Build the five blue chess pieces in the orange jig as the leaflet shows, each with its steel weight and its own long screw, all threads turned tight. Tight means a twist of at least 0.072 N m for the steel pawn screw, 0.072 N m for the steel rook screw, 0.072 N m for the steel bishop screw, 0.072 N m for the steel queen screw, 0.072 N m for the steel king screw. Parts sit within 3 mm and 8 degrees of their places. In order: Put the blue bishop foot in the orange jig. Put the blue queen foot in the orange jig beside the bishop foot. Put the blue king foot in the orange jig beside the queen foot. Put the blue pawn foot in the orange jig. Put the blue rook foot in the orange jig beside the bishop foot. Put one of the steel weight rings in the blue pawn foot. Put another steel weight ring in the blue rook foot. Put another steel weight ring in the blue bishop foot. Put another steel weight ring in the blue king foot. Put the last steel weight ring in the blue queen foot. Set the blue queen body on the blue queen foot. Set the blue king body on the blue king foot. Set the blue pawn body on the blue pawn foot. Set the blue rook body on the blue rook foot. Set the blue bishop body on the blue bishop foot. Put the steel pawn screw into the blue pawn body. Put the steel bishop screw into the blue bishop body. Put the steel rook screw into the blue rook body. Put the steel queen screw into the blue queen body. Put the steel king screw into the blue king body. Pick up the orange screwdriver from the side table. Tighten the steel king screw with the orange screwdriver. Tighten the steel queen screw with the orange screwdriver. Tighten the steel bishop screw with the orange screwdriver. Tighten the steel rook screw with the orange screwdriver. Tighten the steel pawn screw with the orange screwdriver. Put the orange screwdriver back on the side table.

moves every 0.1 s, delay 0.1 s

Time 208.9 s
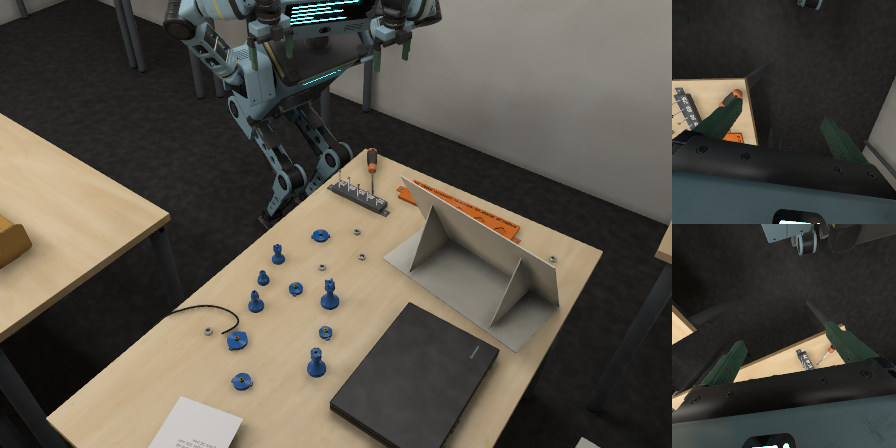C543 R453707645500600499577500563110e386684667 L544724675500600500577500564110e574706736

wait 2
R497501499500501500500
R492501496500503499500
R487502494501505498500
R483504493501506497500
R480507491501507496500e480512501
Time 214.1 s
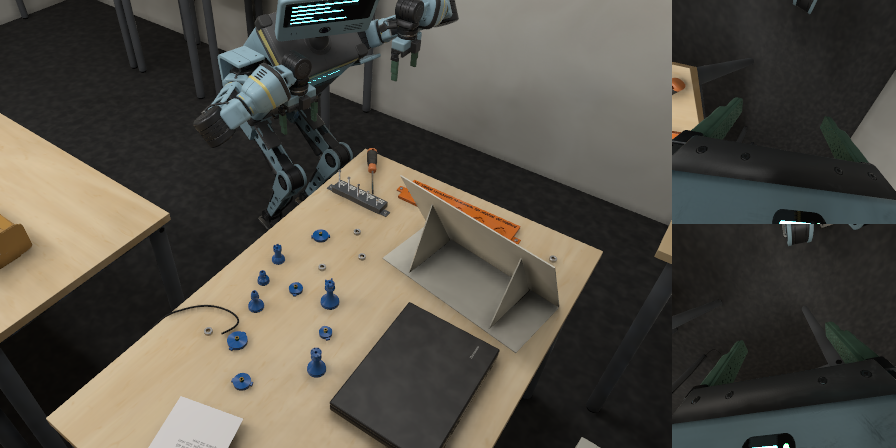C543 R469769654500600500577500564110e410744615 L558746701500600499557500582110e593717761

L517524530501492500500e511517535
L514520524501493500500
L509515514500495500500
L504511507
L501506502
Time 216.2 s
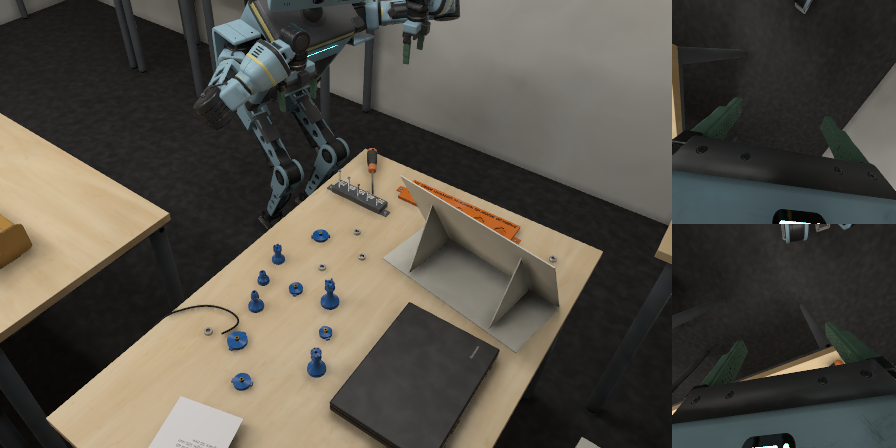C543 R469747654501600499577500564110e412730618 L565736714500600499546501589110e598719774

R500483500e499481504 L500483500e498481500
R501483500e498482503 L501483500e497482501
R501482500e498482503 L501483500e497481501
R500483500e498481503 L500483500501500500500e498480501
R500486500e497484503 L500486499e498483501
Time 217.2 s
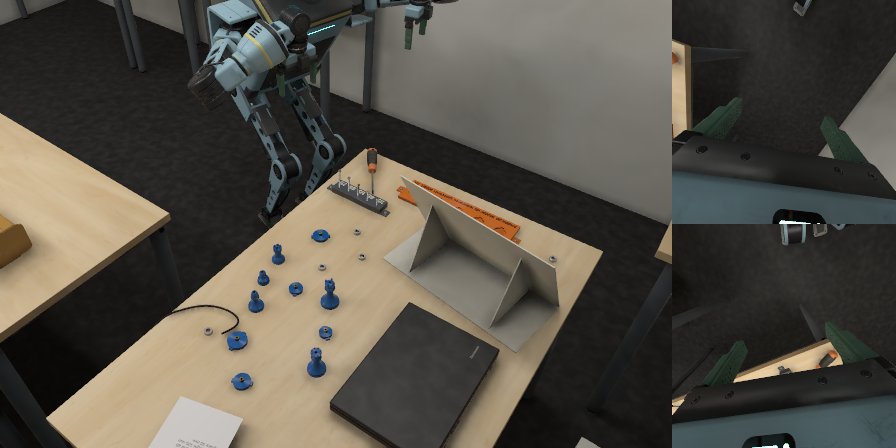C543 R469734654500600500577500564110e410714621 L566723714500600500546500589110e596703775

hold
B501499498
B506496491
B513490480
B520483467
B527477456
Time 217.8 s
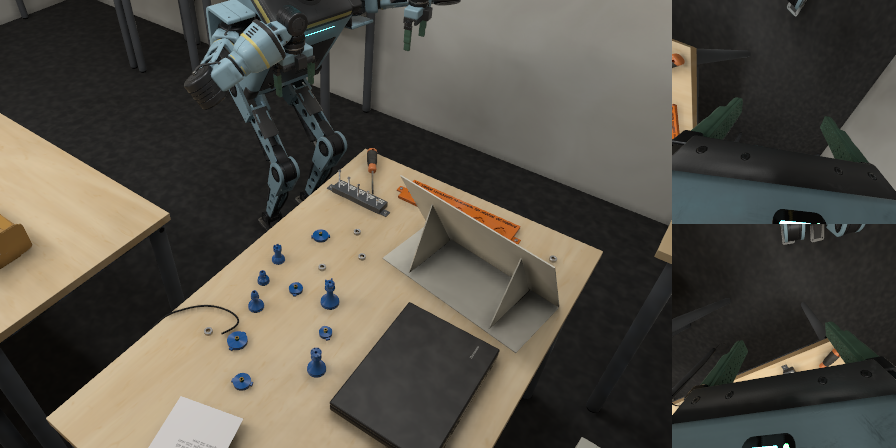C543 R466733651500600500579500562110e406714619 L564723708500600499549501587110e596703768

B533473447
L500500499 B537469439
B540465433
B542463429
B543462428
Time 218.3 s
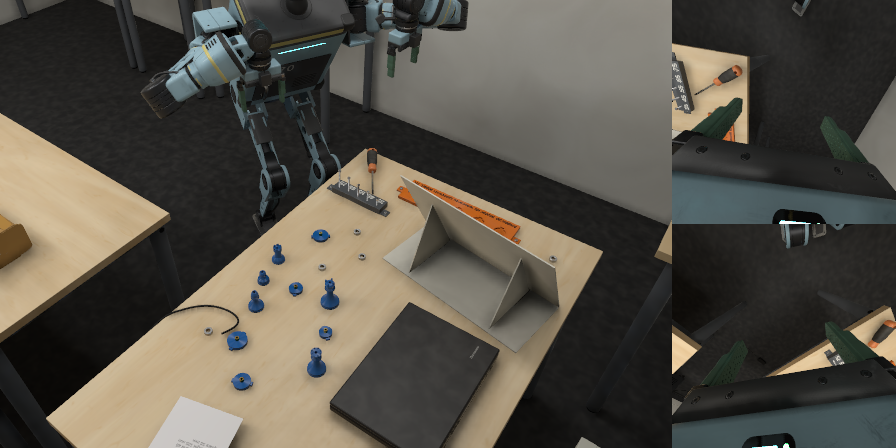C543 R441734626500600500590500544110e376714608 L549723661500600500566501575110e593703713

B543462428
B541464431
B538467435
B535470441
B531474449
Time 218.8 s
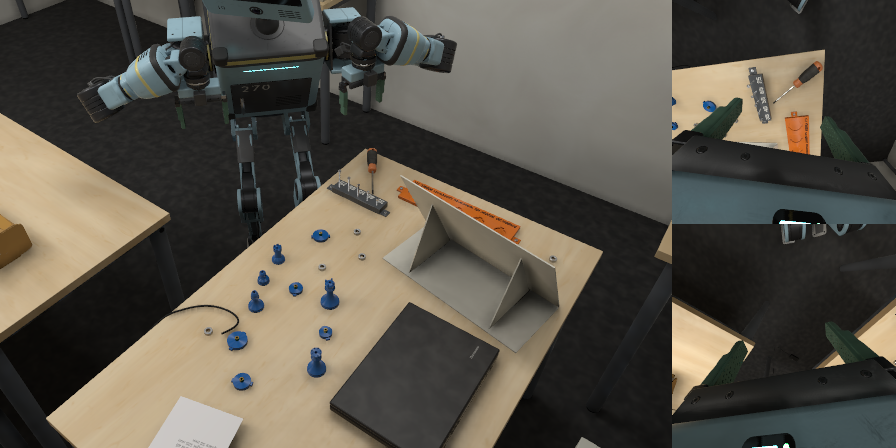C543 R402734602500600500598500518110e334714603 L515723607500600500584500555110e572703646

B525479459
B518485470
B511491482
B505498492
B505503492
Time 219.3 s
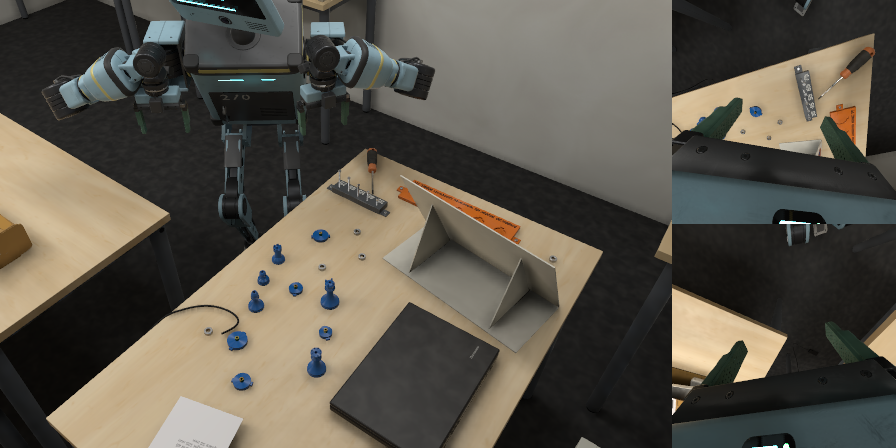C543 R379734595500600500600500504110e312714605 L492723584500600500591500542110e554703614

B512507482
B521511469
B529515457
B536518446
B542520438
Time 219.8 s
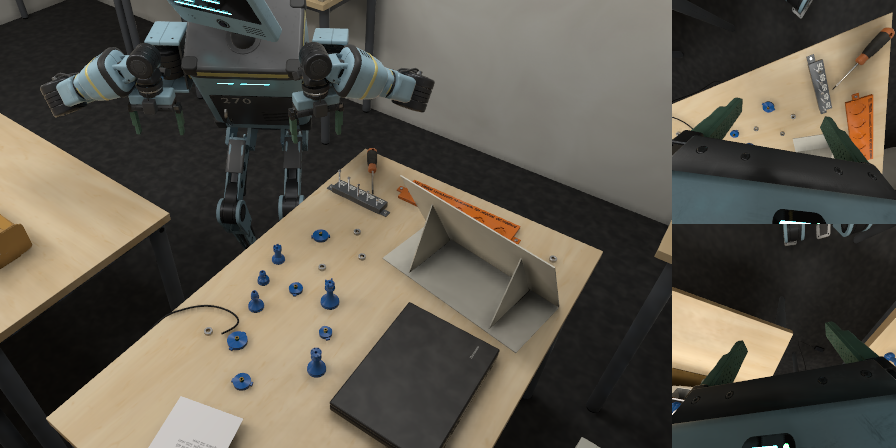C543 R376734592500600500600500495110e310714608 L487723571500600500594500534110e551703595

B547522432
B550523428
B550523425
B550523426
B548523428
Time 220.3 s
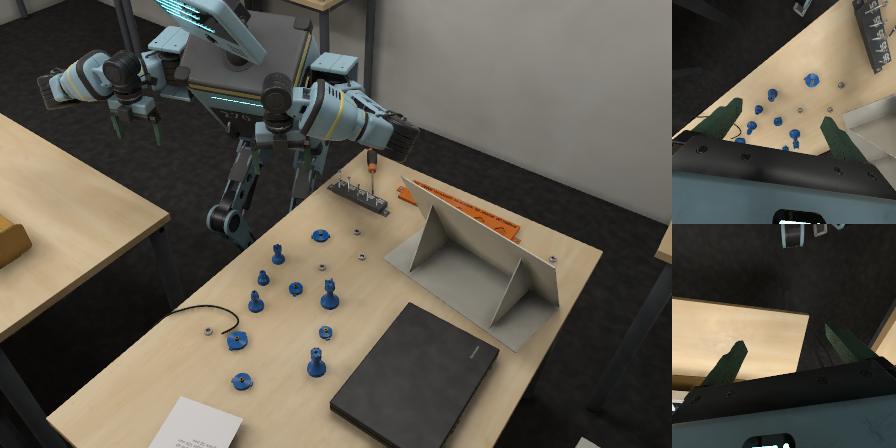C543 R363734584500600500595500469110e304714616 L465723534500600500600500508110e533703541

B545521433
B540519440
B534517449
B528514458
B520510469
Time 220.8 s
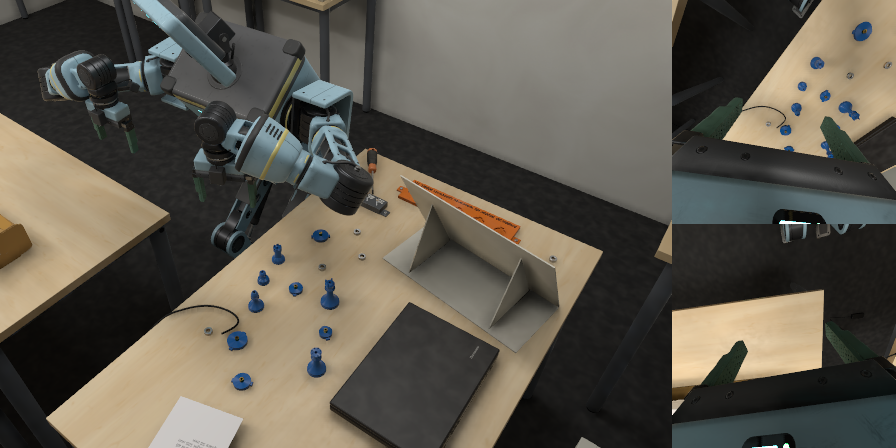C543 R350734579500600500584500446110e300714626 L436723506500600500599500483110e504703496

B512506482
hold
hold
L503503494500496500460e507496502 B500500500
L505508484500490500460e515495503
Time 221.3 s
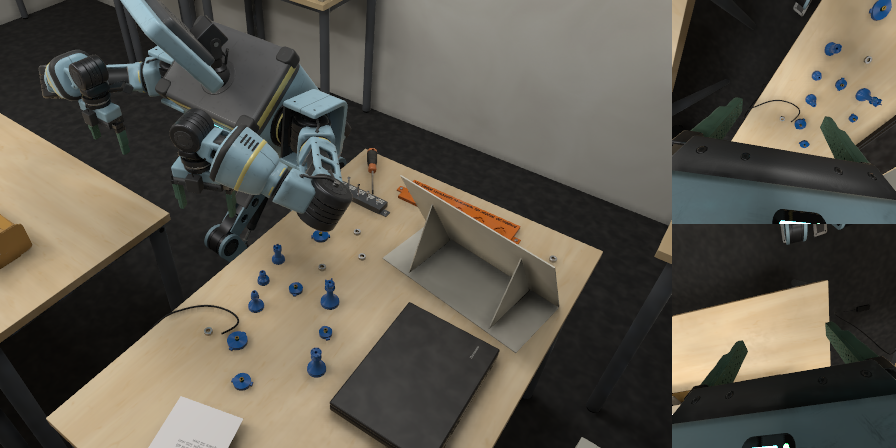C543 R346734579500600500581500441110e300714628 L428723500500600500597500477110e495703486

L508514470500482500460e522494505
L512517461500476500460e526492507
L514520456500473500460e522501505
L514520454500471501466e516507503
L514522453500471500500
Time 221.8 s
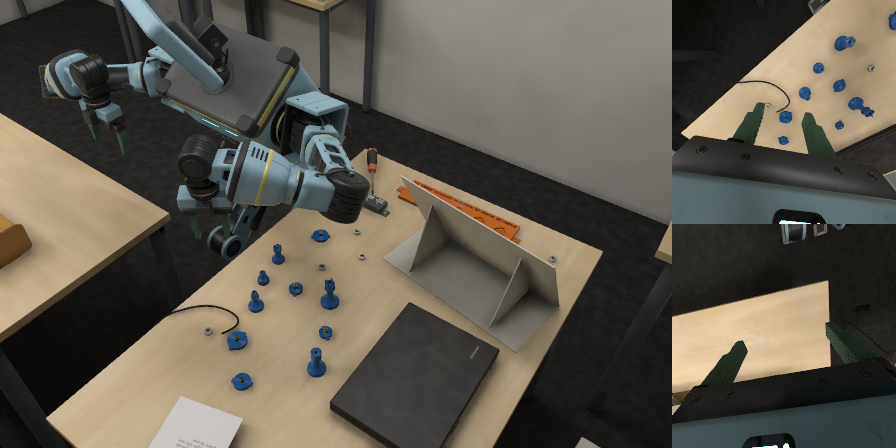C543 R346734579500600500581500441110e300714628 L433731484500600500599500513046e506701489

L514522454499471500500
L514521454499471500500
L514521454499471500500
L514521454499471500500
L513522453500471500500
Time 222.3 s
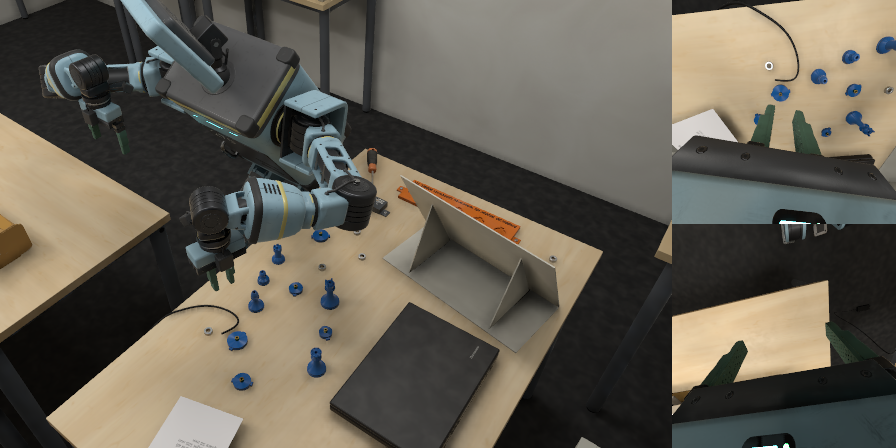C543 R346734579500600500581500441110e300714628 L442743458500600500577500564026e509706489

L513523454500472500500
L513524456499473500500e490504497
L511529462499477500500
L508534470499482500500
L504538481499488500500
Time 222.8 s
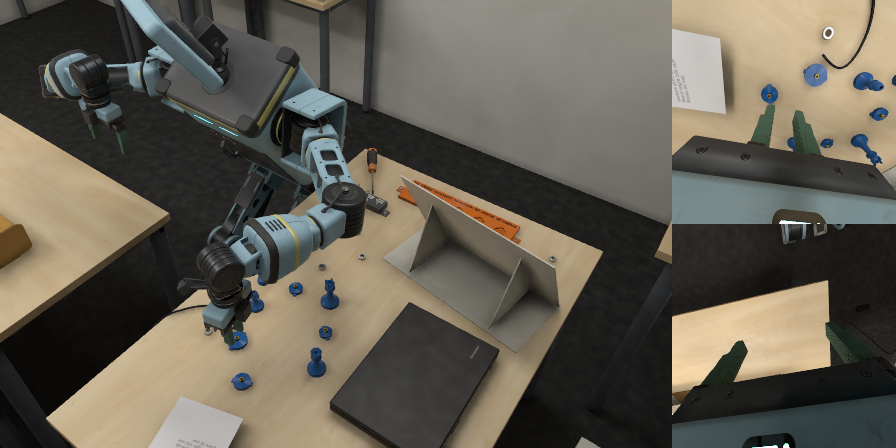C543 R346734579500600500581500441110e300714628 L450756434500600501535500594026e504710487

L502535490499493500500
L500527496
L499517499
L499508500
hold
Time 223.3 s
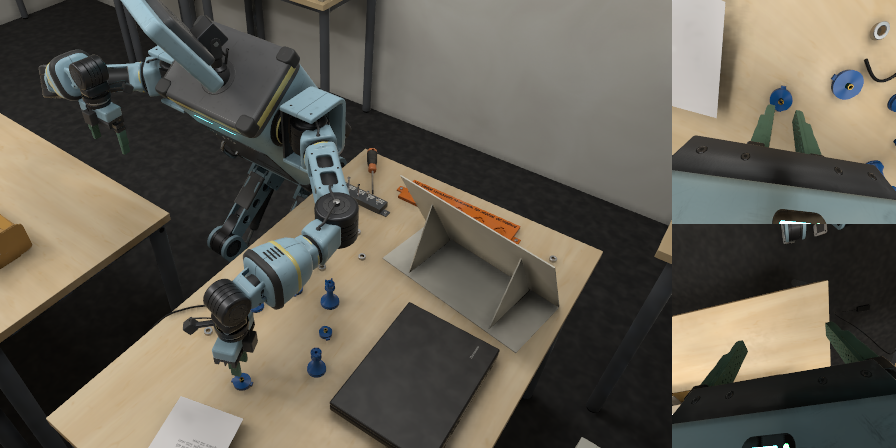C543 R346734579500600500581500441110e300714628 L451772428500600500523500597026e502716486

hold
hold
hold
L500506499
L500513498
L500520498
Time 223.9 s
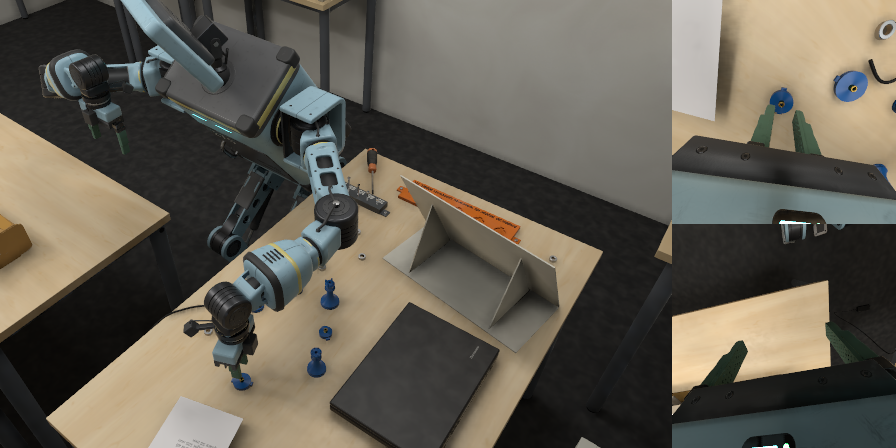C543 R346734579500600500581500441110e300714628 L451775428500600500523500597026e502717486

L500523497
L500519498
L500511499
L500505500
hold
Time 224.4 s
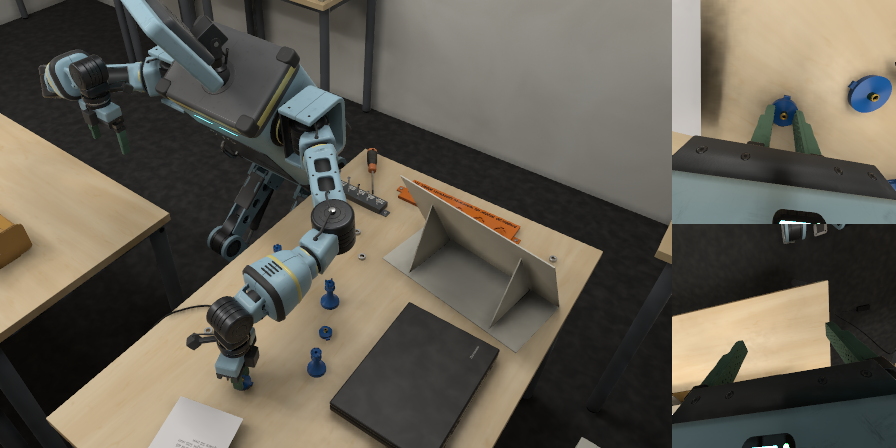C543 R346734579500600500581500441110e300714628 L451783427500600500523500597026e500721486

hold
L500501500500500500474
hold
hold
hold
hold
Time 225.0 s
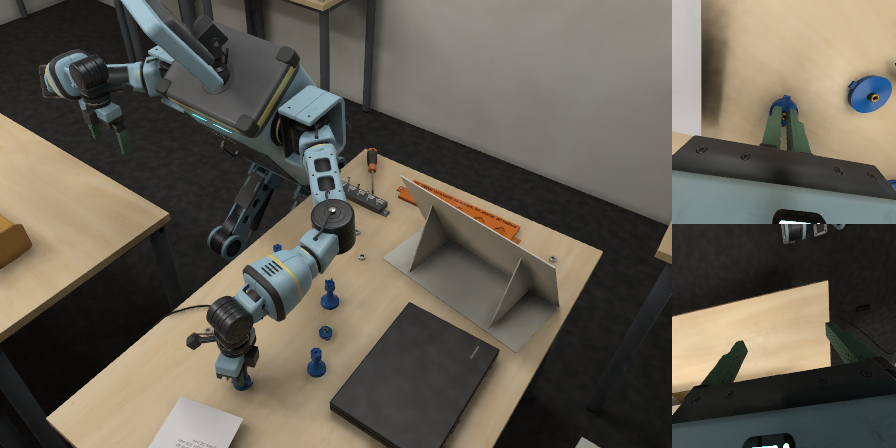C543 R346734579500600500581500441110e300714628 L451783427500600500523500597009e500721486

L501493500
L501483500
L500470500
L500462501
L500457500
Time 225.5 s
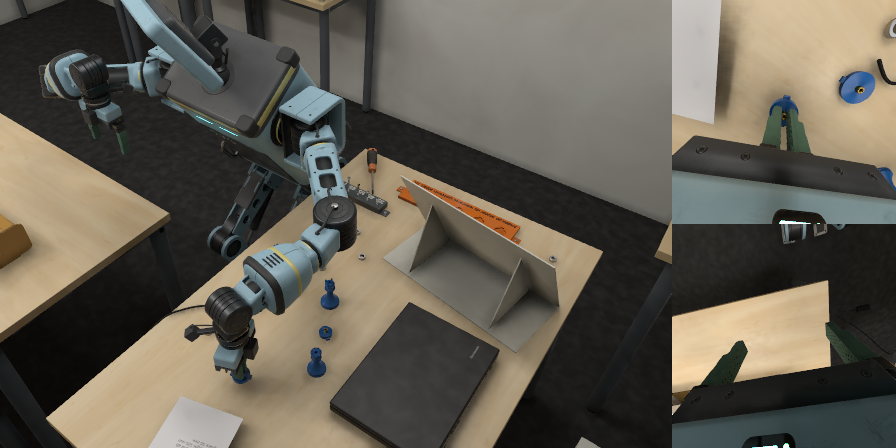C543 R346734579500600500581500441110e300714628 L451774427500600499523501597009e501718486

L500456500
L500455500
L500453500
L500451500
L499450500
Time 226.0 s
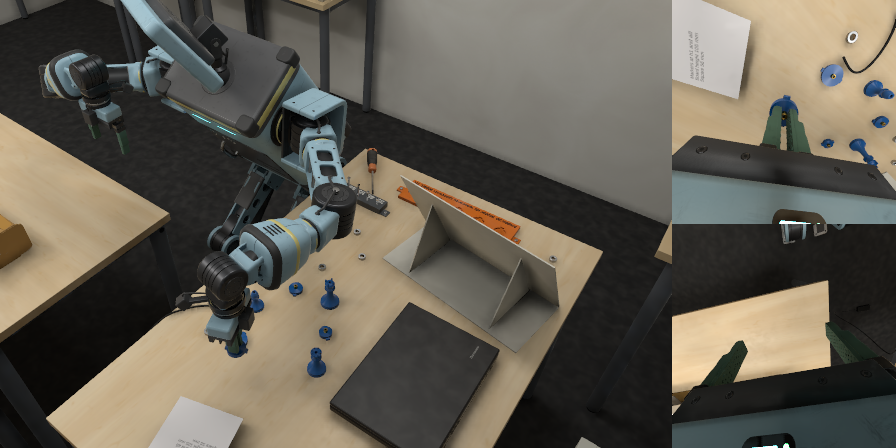C543 R346734579500600500581500441110e300714628 L451749427500600500523500597009e499709486

L500449500
L500448500
L500448500
L500449500
L500454500
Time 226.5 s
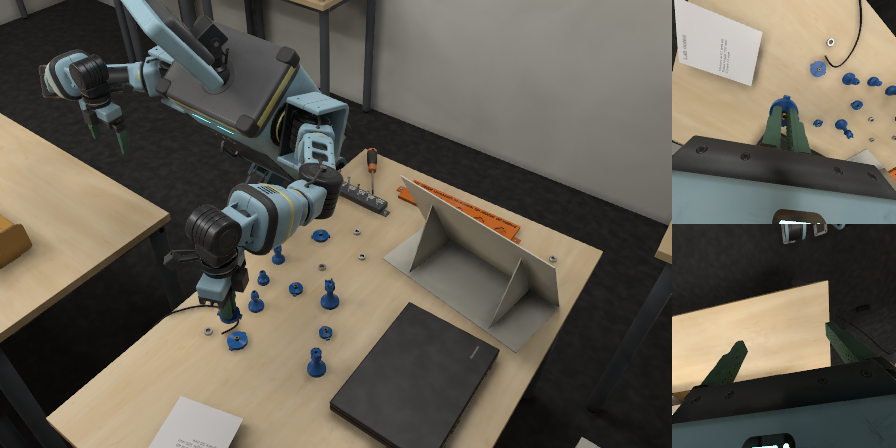C543 R346734579500600500581500441110e300714628 L451720427499600500523500597009e491696487

L500462500e474471510
L500474499e478476510
L500483499e483485508
L500493500
L500498500
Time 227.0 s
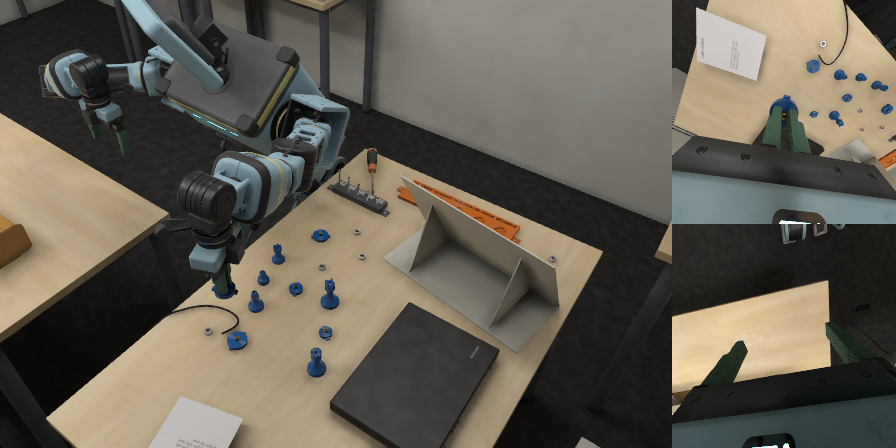C543 R346734579500600500581500441110e300714628 L451704427499600500523500597009e478683492

hold
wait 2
B500500504
B499499511
B497499519
B496498527
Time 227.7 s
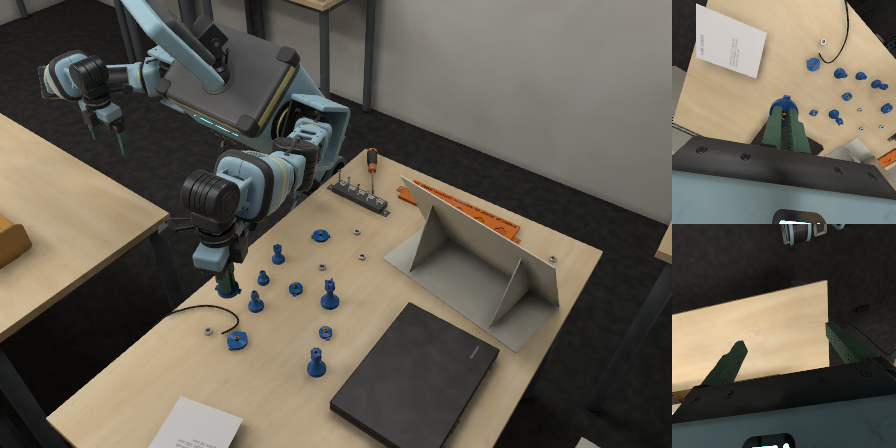C543 R347734578500600500582500442110e300714626 L454704427500600500522500598009e479682493

B496497534
B495497541
B494497547
B494496553
B493495559
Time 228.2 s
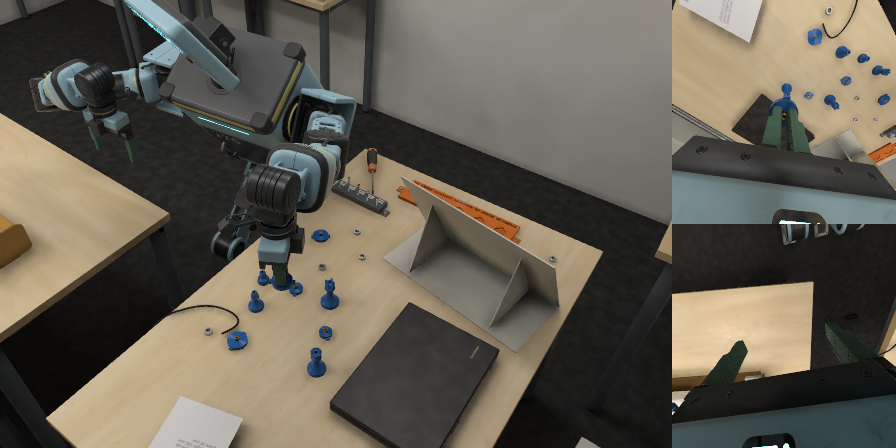C543 R354734567500600500589500454110e301714609 L481704434500600500508500600009e498682502

B492495565
B491495569
B491495573
B491494576
B491494579
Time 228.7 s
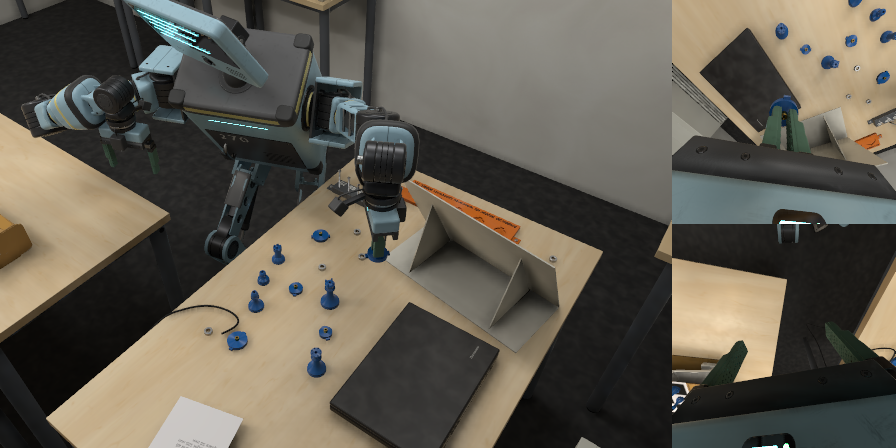C543 R371734551500600500598500478110e309714578 L528704454500600500483500598009e526682524

B490494580
B490494581
B490493582
B490493581
B491494580
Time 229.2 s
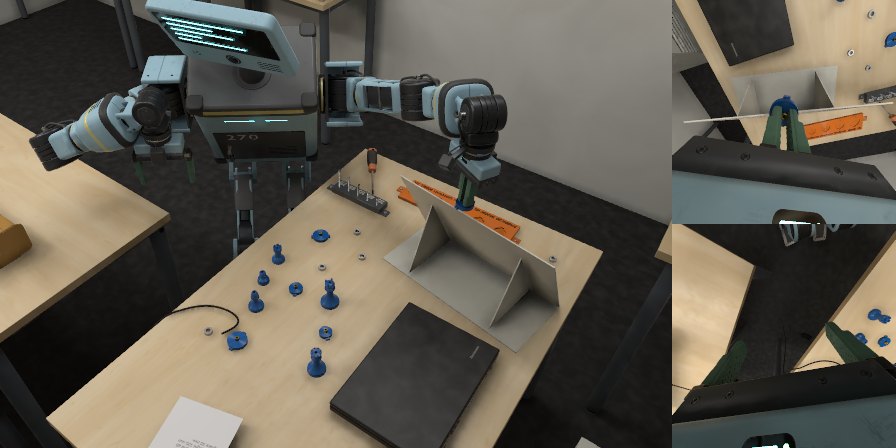C543 R396734538500600500600500509110e329714544 L576704494499600500453500588009e552682560

B491494578
B491494575
B491495571
B492495567
B493495563
